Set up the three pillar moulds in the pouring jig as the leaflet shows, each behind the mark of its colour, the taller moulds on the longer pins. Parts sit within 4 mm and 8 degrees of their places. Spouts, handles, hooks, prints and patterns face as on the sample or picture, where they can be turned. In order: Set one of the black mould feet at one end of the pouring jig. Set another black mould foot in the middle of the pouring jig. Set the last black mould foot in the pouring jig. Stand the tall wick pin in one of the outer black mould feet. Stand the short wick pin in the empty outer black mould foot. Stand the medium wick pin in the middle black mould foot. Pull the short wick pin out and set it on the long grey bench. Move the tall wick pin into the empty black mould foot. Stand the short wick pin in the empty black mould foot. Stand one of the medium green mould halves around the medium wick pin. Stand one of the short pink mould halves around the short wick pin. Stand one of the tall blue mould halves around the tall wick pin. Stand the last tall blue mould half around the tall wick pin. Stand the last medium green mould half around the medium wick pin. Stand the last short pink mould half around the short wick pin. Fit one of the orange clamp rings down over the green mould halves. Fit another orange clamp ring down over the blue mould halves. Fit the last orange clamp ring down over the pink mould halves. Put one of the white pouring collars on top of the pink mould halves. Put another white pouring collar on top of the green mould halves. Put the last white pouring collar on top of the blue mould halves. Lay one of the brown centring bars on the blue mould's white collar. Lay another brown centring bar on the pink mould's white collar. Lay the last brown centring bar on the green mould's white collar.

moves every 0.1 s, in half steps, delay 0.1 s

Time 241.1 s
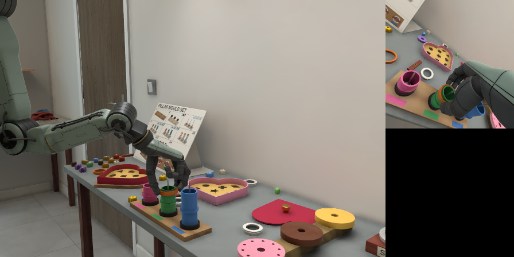C510 R480590508507600497587495549050t519522648i531590650m508591650r487548575e370551513

Rr500500497
Rm499483495r500501497
hold
R500500498502500502500i497484497r500501497
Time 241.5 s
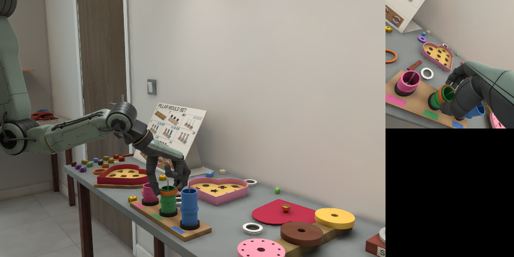C510 R480590508507600497587495549049t519522649i532589650m508591650r487549571e370551513

R502502498505500507500
R502502498507500508500
R502502498505500507500t504534491r500502498
hold
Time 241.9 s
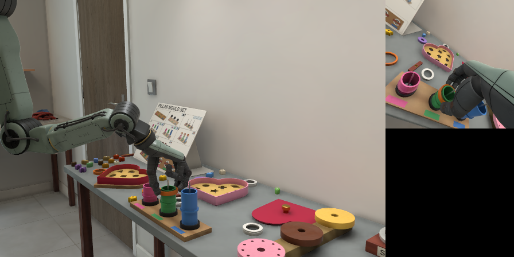C510 R480590508503600501587497548049t519522649i531590650m507591650r487549569e373551512

hold
hold
Rt502526495i499487498m500487497
Rt501509499i500496499m500495499
Rt500499500i500501500m500501500
